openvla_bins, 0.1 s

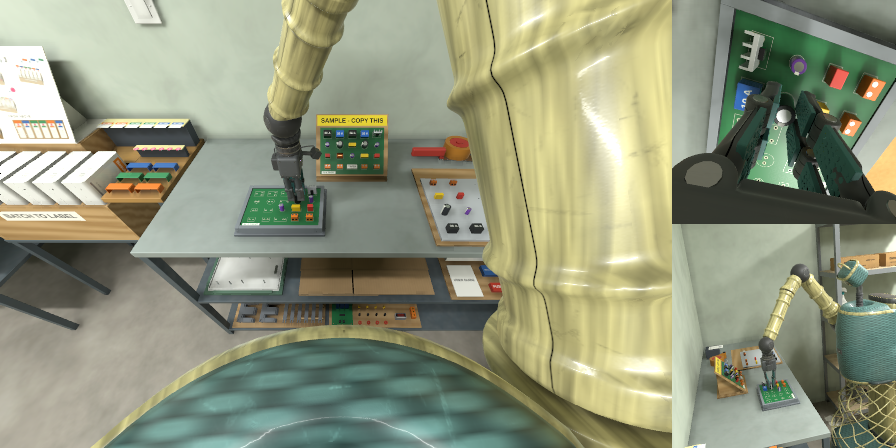R -123 -97 724, 1 65 76, 0 76 -65, 18. Base. Camera 553, 0 -65 -76

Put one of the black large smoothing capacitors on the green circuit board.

128 129 129 128 128 128 64 128 128 128
